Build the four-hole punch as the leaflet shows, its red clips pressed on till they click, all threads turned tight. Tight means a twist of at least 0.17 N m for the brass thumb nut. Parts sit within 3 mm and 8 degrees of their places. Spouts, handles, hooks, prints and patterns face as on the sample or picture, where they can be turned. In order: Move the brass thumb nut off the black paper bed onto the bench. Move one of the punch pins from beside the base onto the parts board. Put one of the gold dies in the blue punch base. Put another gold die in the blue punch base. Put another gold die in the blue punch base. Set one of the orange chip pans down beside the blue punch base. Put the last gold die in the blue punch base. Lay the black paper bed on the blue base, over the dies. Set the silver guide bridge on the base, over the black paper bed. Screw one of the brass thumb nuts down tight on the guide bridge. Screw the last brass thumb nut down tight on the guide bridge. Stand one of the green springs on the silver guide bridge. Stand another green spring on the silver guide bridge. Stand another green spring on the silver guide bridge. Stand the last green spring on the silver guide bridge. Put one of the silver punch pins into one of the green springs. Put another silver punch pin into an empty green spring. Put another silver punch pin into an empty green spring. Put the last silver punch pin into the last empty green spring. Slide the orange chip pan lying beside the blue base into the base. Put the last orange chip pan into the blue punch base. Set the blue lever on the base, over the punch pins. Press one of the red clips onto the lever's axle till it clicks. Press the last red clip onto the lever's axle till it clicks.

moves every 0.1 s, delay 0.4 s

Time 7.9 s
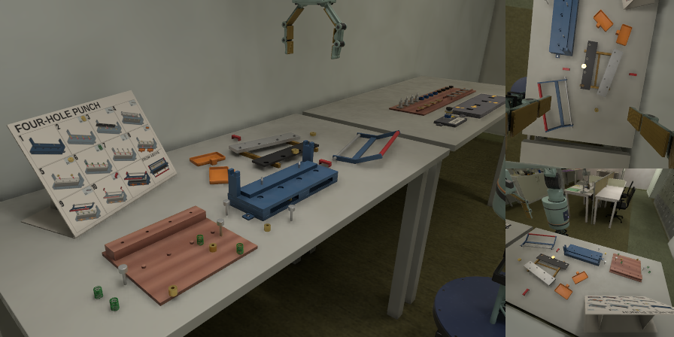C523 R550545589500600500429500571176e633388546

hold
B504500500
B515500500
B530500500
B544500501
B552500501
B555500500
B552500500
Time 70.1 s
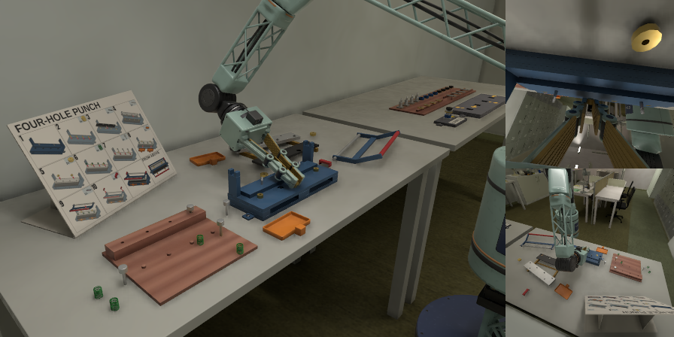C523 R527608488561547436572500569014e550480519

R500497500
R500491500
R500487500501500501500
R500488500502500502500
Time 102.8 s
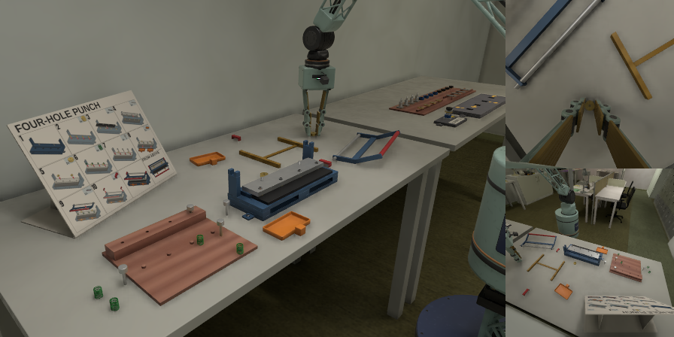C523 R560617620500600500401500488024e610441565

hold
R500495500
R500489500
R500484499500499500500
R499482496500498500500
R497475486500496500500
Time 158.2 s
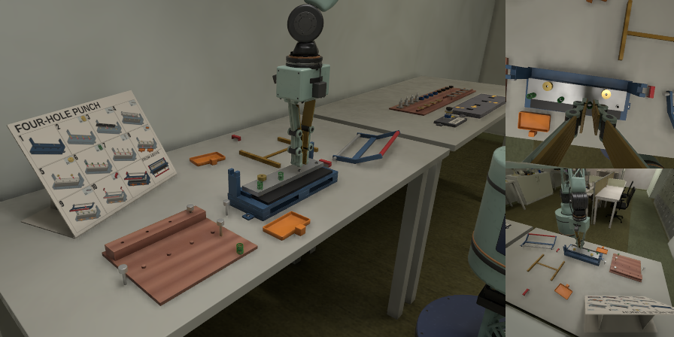C523 R532599500500600500571500571013e599417490

R500506500
R500505500
R500504500
hold
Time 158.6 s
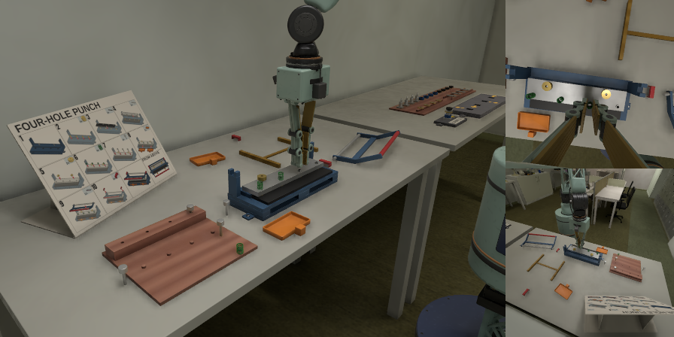C523 R532600500500600500571500571013e598418491

R500501500
hold
hold
R500500500500501500509
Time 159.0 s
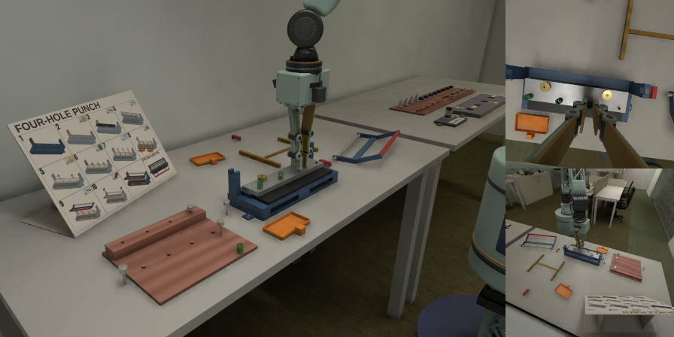C523 R532602500500600500571500571013e597419491

R500500500500502500500
R500499500500502500500
R500498500
R500493500
R500489499
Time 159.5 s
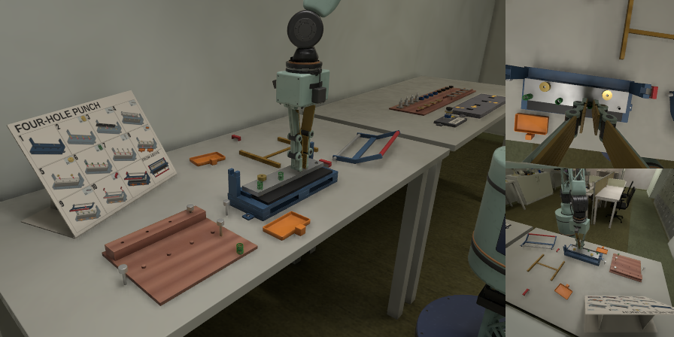C523 R532602500500600500571500570013e597419491

R499485496
R495485490500500500506
R487487474
R478490458
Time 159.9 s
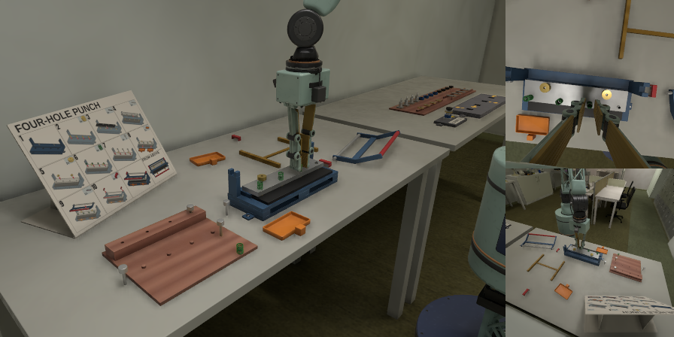C523 R532600500500600500572500569023e599418490

R473496445500499500500
R471501441
R470505439
R469505438
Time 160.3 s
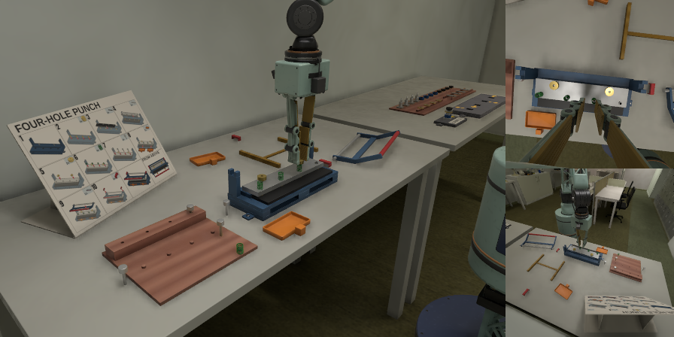C523 R529594493500600500572500569029e600416484

R470505438498499501500
R470505438
R470505439
R469506439498499501500
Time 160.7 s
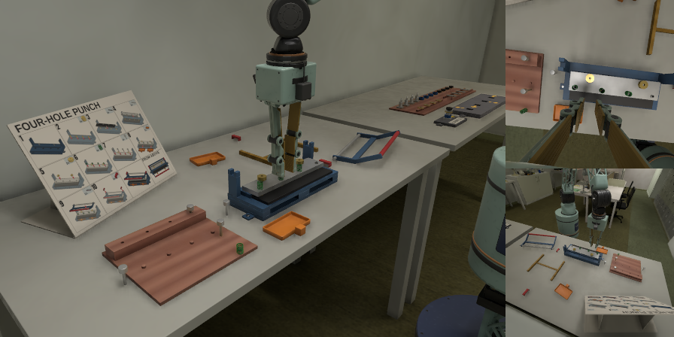C523 R516594468501600502572498570029e592422470

R471511442
R474516448
R482520463
R490522479
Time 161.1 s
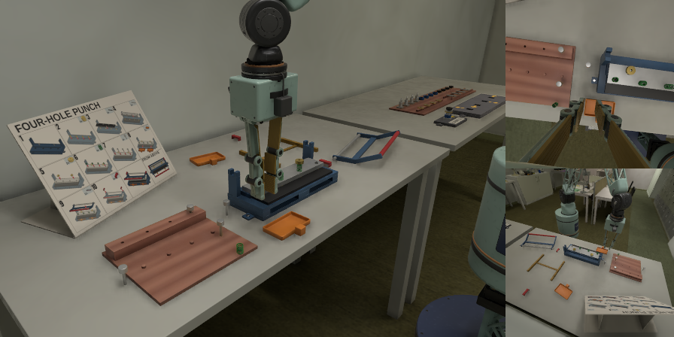C523 R503596442501600502571498570029e584430455

R496519493
R498513499
R500506501
R500502501
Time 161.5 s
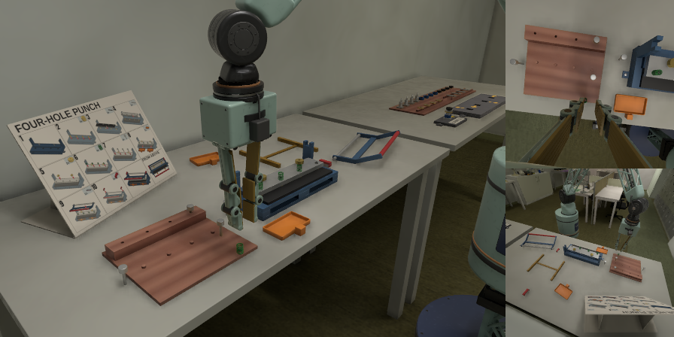C523 R494603423502600502571497571029e576440445

hold
hold
R500503500500501500500
R500507500500502500500
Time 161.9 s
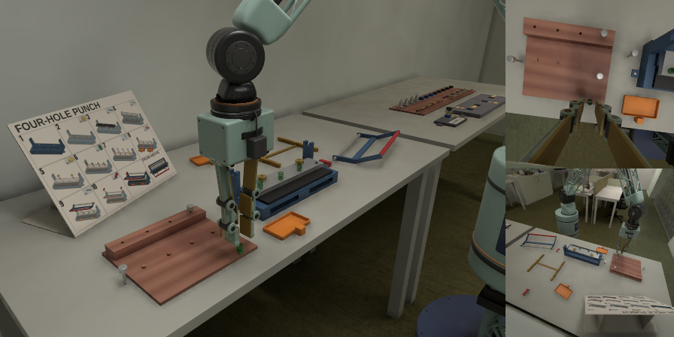C523 R493607422500600500571499571029e575441445

R499512500
R499514500
R500513500
R501509500500500500482
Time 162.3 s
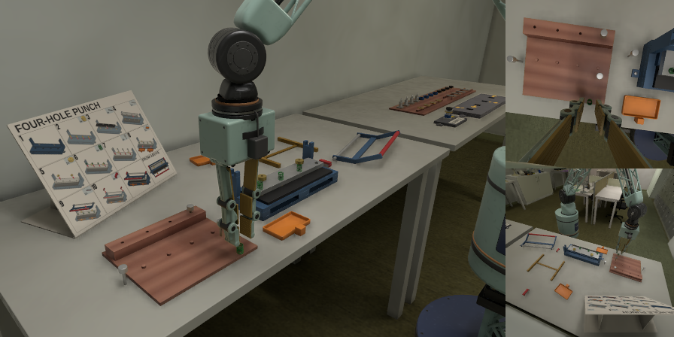C523 R493608422500600500571500570029e574442445

R501505500500499501500
R500502500500498501500
hold
hold
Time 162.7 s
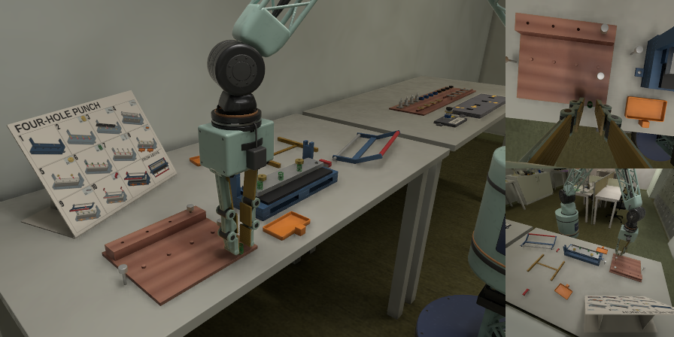C523 R493613422500600500572500569029e572444444

hold
hold
hold
R500494500
